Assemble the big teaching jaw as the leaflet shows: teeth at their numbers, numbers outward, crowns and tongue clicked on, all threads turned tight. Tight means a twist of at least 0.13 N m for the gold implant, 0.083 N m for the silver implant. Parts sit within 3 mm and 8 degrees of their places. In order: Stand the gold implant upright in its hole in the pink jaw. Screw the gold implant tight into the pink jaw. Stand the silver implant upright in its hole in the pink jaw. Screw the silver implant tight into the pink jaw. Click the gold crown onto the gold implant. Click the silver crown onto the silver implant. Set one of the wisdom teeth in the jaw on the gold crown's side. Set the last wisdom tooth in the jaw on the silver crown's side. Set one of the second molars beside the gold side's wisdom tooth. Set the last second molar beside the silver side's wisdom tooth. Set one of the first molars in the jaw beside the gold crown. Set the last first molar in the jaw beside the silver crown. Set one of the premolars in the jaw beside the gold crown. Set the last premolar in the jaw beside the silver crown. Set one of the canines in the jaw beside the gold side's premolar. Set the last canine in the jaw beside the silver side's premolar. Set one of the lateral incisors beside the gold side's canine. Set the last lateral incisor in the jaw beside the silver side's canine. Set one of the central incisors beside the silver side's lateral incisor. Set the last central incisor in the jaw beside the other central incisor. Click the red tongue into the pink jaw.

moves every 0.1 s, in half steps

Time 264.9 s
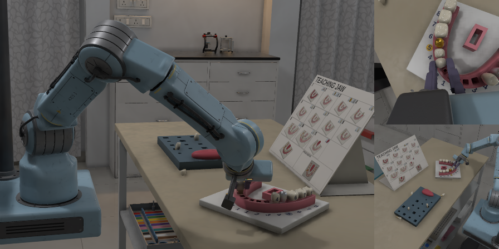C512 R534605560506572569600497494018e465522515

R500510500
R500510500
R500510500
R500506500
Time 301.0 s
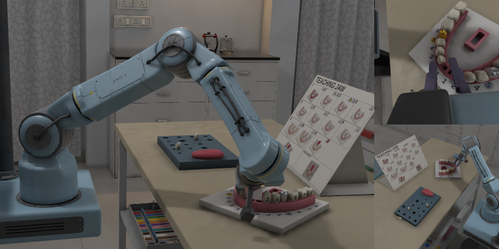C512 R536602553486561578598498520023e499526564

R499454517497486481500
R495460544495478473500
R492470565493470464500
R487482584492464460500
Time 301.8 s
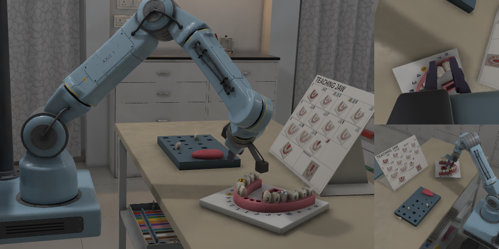C512 R531593581488575565564456563023e484506586

R485502594489452459500
R485500594490452461500
R488502594490452464500
R488500594489450465500
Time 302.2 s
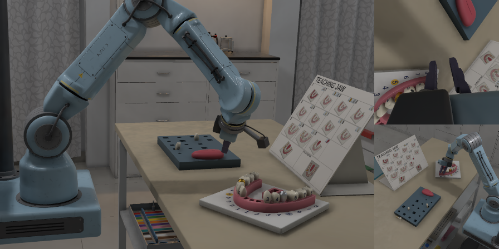C512 R528594602489583554522449583023e475499596

R485500594488450468500
R486502595488448468500
R485502594490446469500
R486500595488444471500
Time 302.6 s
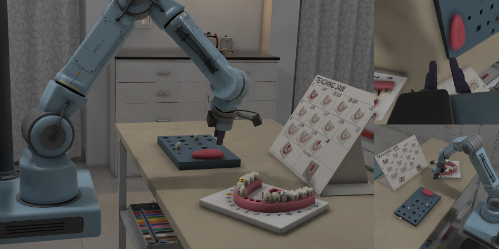C512 R525594623491590543475456586023e467496606

R487500593488446473500
R485500594486446475500
R485500594488446476500
R487500593488444479500
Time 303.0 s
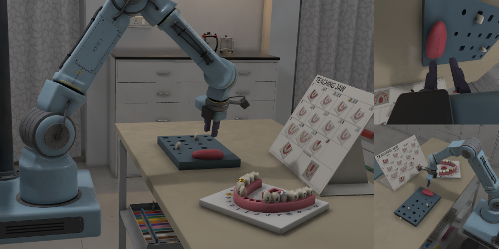C512 R521594643494595531434472570023e461496615

R487502593486442480500
R485502597484442482500
R485502594486442483500
R485500594486440486500
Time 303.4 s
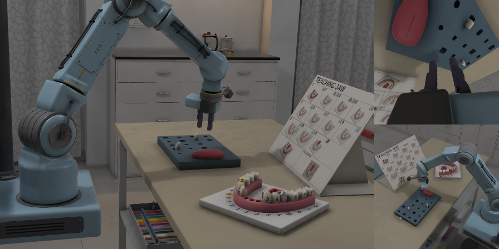C512 R518595663496598519407489536023e459499625

R485500594485440489500
R486502595485440489500
R487504590485442492500
R486510583486448493500
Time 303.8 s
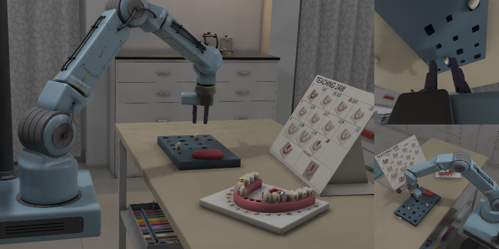C512 R515595684498600506400499492023e458506637

R490516569488456495500
R492520549492468496500
R494524534494480500500
R497520515497490500500
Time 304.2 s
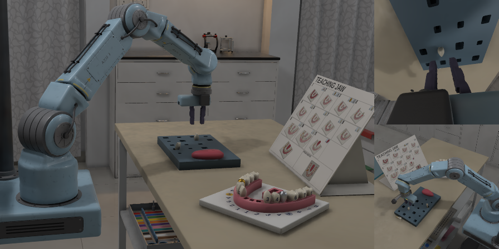C512 R513599695500600499406500467023e459514645

R500514506
R500506500
hold
hold
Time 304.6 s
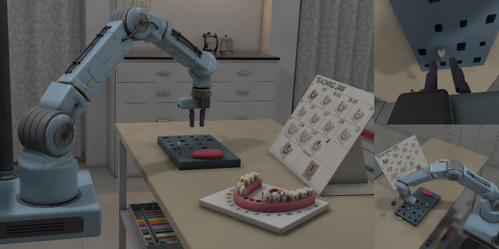C512 R513601696500600499406500466023e459515646

hold
R500500500
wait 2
R500508500500502500500
R500516500500504500500
R499526498500504500500
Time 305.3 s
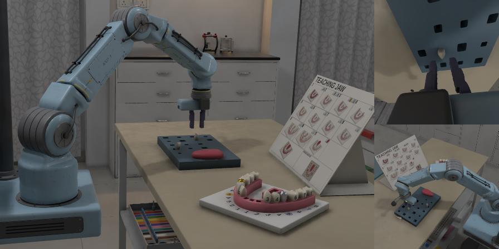C512 R513603696500600499406500467023e459515647

R499532498500504500500
R498536501500504500500
R498536501
R499526498
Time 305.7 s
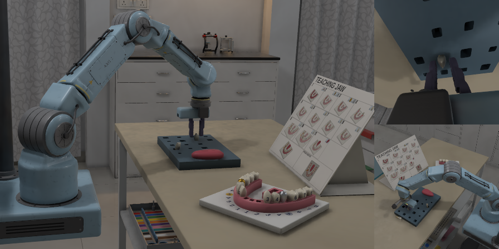C512 R513610696500600498405500469023e460518649

R500516500
R499508498
R497502500
hold
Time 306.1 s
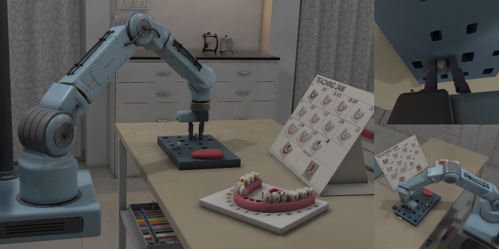C512 R512612696500600499405500469023e461519649

hold
R500500500500500500490
hold
hold
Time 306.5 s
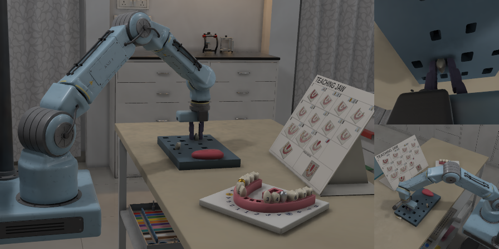C512 R512612696500600499405500469016e461519649

hold
R500500500500500500495
hold
hold
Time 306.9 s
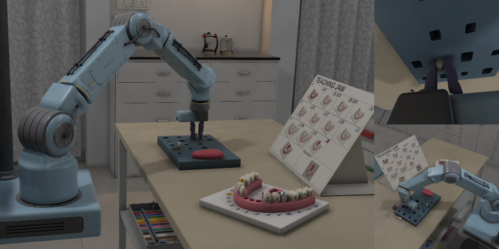C512 R512612696500600499405500469015e461519649

hold
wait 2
R499494498
R499484498
R500470500
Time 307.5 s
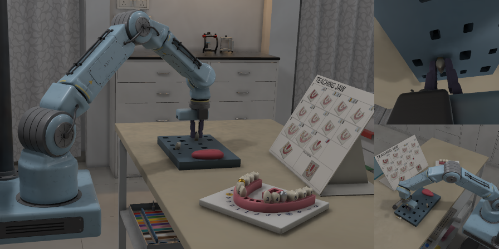C512 R512610696500600499405500469015e460518649

R500458500
R502446496
R504440489500498500500
R506446474500494500500
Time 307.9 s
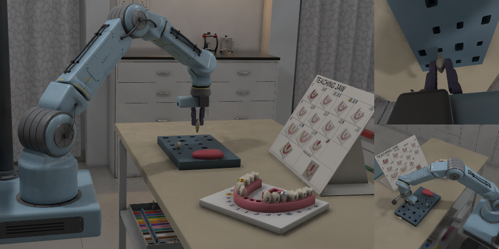C512 R513598694500600499405500468015e458513645

R511458454500490500500
R517472430500486500500
R520486412498482501500e512462440
R521494398498480501500e514464436
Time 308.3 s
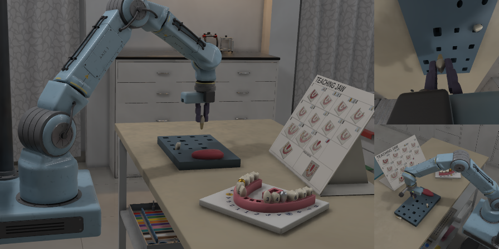C512 R516593678500600499410500457015e459505635

R523498394500478500500
R524498396500478500500
R524500393500478500500
R523500394498478501500
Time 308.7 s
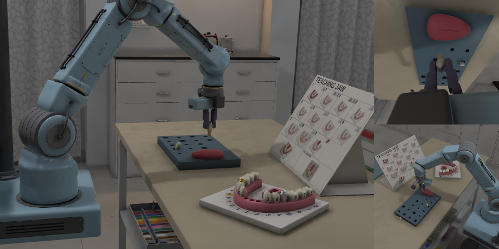C512 R522593655500600499418500442015e461499622

R524500393498478501500
R526500394500478500500
R523500397500480500500
R521498395500480500500
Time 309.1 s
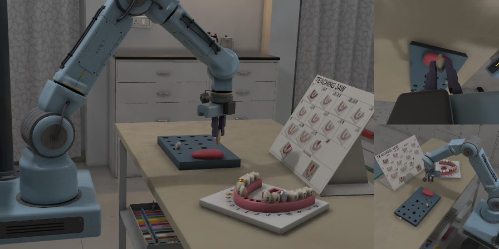C512 R527593631500600500429500430015e464496610

R523500394500478500500
R526500394500478500500
R524500393498478501500
R523500394498478501500
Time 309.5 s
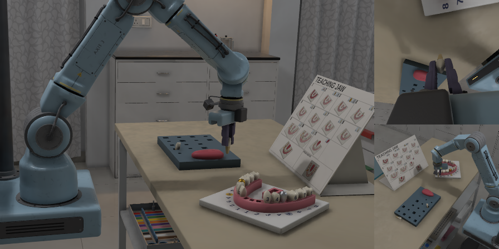C512 R533593608499600500442499419015e467494599

R524500396500478500500
R524500393500478500500
R523500391500478500500
R523500394500478500500
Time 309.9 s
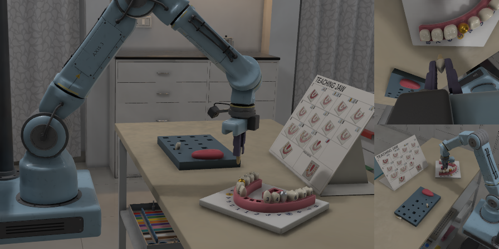C512 R538593585499600500457500410015e471495588

R524500396500478500500
R524502396499480498500
R523504397499480498500
R519510405500480500500
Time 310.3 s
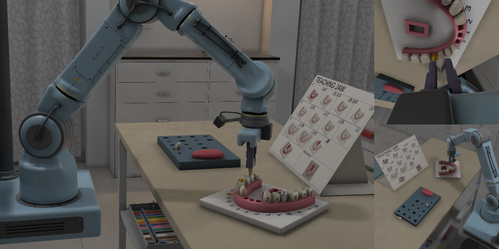C512 R543593563500600500472500404015e475498576

R520518415500482500500
R515524437500488500500
R509524458500492500500
R505520478
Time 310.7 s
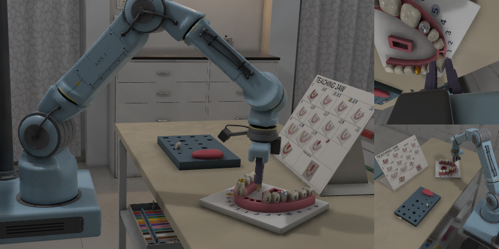C512 R546598550499600500480500402015e480503568

R502516490499498498500
hold
R500502500500500500500
hold
hold
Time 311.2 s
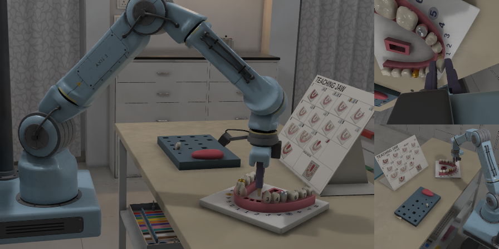C512 R547600550500600500481500402015e481504567

hold
R498502501
R498506501502498499500
R500508500502496499500
R500508500502496499500
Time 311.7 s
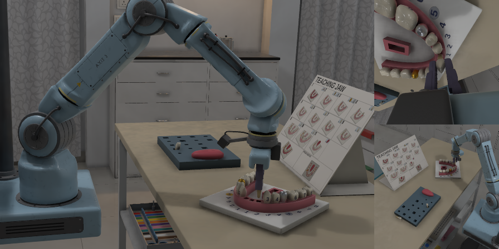C512 R546601550500600501482501402015e481504567

R500510500
R500510500
R500510500
R500510500
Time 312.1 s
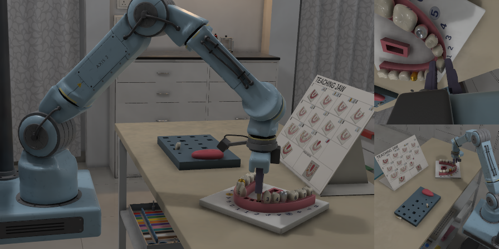C512 R546603550500600501483501401015e482505566

R500510500
R500510500
R500510500
R500508500
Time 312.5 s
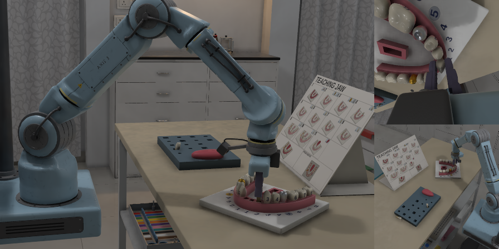C512 R546605550500600501483502401015e482506566

R500508500
R500510500
R500510500
R500510500
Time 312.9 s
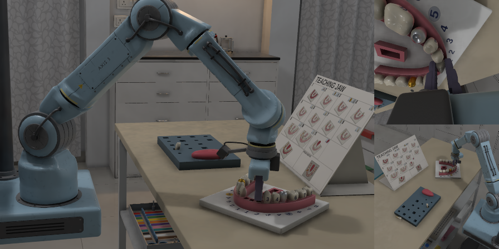C512 R546607550501600501483501401015e483507566

hold
R500504500
hold
hold
hold
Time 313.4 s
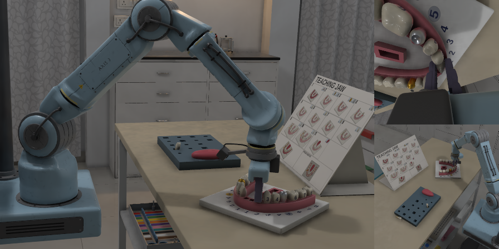C512 R546608550501600501483502401015e484507566

R500500503500500500510
R500500503500500500507
hold
hold
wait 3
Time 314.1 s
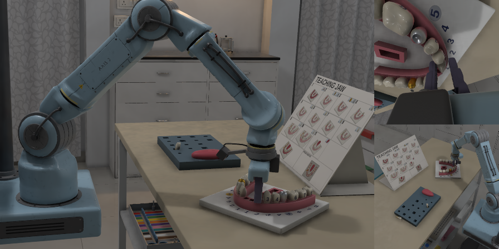C512 R546608550501600501483502401022e484507566

R501492502
R501484502
R498472504
R495464510500498500500
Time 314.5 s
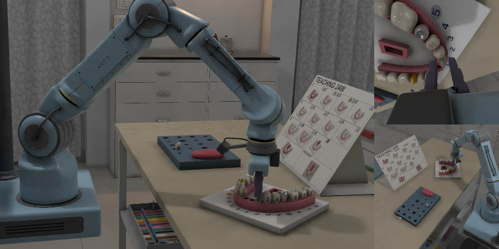C512 R546604551501600501483501401022e482506566

R488460526500494500500
R481466545501490502500
R472476569500486503500
R465486585497482503500
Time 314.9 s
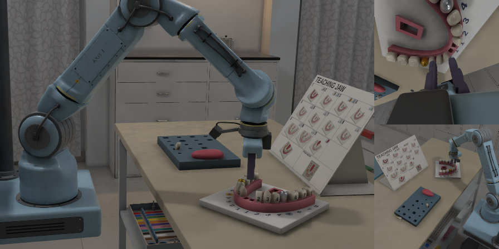C512 R541597562499600501492501400022e476500571

R461494596497480503500
R458498599500480503500
R456498600500480503500
R456498603498478504500
